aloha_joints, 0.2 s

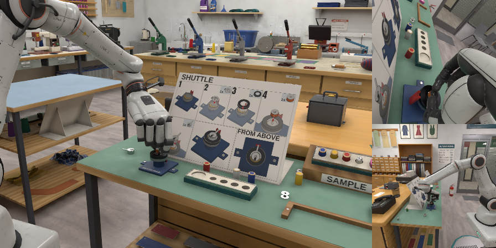R joints 6 23 98 -67 102 100, 532 -195 51, -5 -7 -100, -58 -81 9, 5, tips 25 48 154, 25 83 157, 9 64 89, -14 61 79, -31 60 72. Torso joints 424. Camera -317 -595 447, 89 33 -31, 35 -94 2
[0.103, 0.394, 1.711, -1.176, 1.774, 1.739, 0.03, 0.025, 0.048, 0.154, 0.025, 0.083, 0.157, 0.009, 0.064, 0.089, -0.014, 0.061, 0.079, -0.031, 0.060, 0.072, 0.424]

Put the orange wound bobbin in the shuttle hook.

[0.102, 0.396, 1.715, -1.173, 1.767, 1.746, 0.00, 0.026, 0.055, 0.151, 0.027, 0.077, 0.154, 0.009, 0.064, 0.090, -0.014, 0.060, 0.080, -0.031, 0.060, 0.072, 0.424]
